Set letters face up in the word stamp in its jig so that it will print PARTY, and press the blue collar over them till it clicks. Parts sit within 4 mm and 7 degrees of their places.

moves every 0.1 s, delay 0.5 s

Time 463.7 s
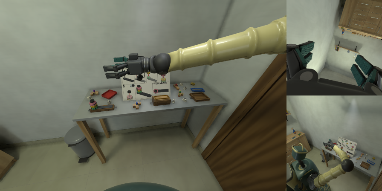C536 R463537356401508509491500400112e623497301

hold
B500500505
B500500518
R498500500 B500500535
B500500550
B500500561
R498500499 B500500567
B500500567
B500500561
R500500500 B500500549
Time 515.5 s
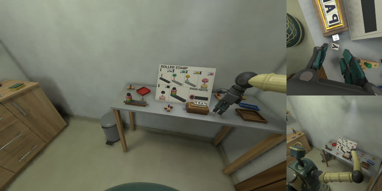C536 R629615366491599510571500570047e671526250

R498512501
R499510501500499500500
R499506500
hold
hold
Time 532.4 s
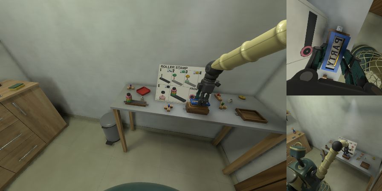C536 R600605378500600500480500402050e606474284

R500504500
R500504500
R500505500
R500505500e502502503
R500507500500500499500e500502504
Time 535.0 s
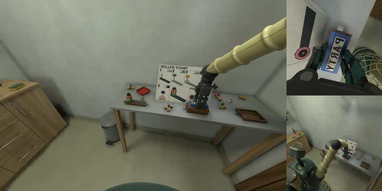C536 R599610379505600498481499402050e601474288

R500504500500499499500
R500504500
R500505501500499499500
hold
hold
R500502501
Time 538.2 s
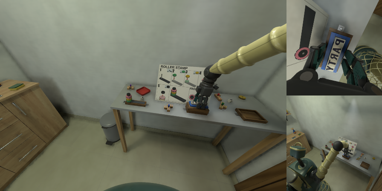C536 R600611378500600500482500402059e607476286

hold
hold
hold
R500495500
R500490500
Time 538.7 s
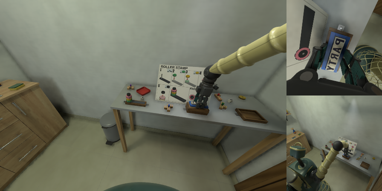C536 R600611379500600500480500402050e607476287

R500487499
R500488500
R500493500
hold
R499500500
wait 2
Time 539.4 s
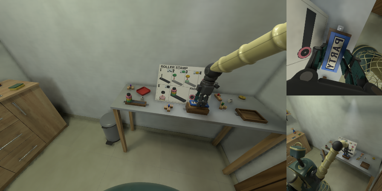C536 R600608378500600500480500402050e606475285

hold
R500501500
R500503500
R500504500
R500505499
R499505499
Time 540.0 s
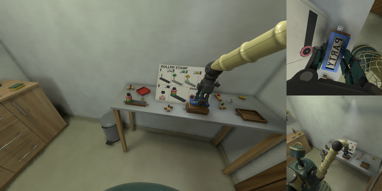C536 R600606379500600500480500402050e606474284

R499504500e503502502
R500504501
R500504500
R500505500
R499507500
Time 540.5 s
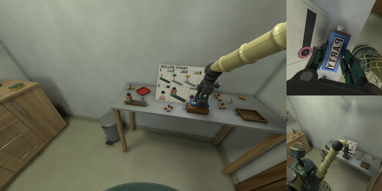C536 R600608378500600500480500402050e606475285

R499508500
R500508500
R500505500
hold
hold
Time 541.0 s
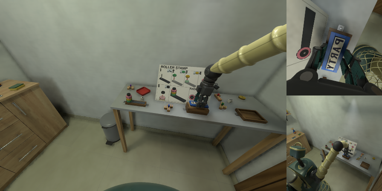C536 R600610379499600500480500402051e608476286

R500503500500500500500
R500501500
R500499500
R500497500
R500496500
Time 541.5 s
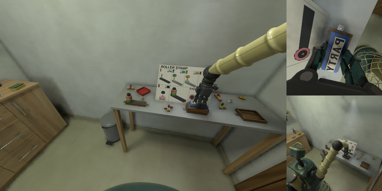C536 R600611379501600500480500402050e606476288

hold
hold
hold
R500501500
R500502500500500499518
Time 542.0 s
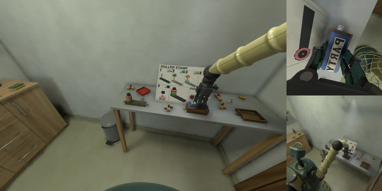C536 R599611379501600500480500402050e605476287

R500502500
hold
R499500499
R499498499
R499490500e504498493
R500480500501500500500
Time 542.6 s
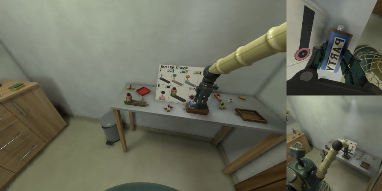C536 R600611379501600500480500402057e604475287

R500469500504500499500
R499463500507500498500
R498462500511500497500e491481467
R500465501514500496500e490481465
R501468501515499496500
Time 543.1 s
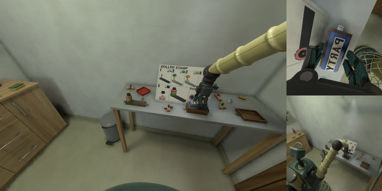C536 R599610378502600500480500402068e605475286

R499471501514499496500
R499477501511500497500
R499484500507500498500
R500492500504500499500
hold
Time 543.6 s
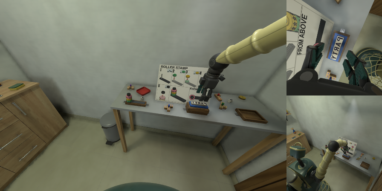C536 R600590379506598518480519404068e600464268

hold
hold
hold
hold
hold
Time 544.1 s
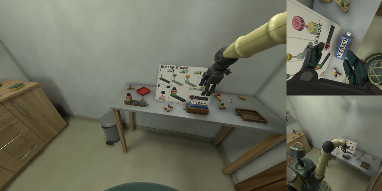C536 R599581379510594533482534408068e595460260

hold
hold
hold
hold
hold
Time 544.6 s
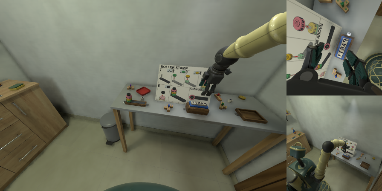C536 R599581379510594533482534408068e595460260

hold
hold
hold
hold
hold
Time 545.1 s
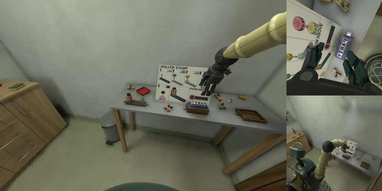C536 R599581379510594533482534408068e595460260

done
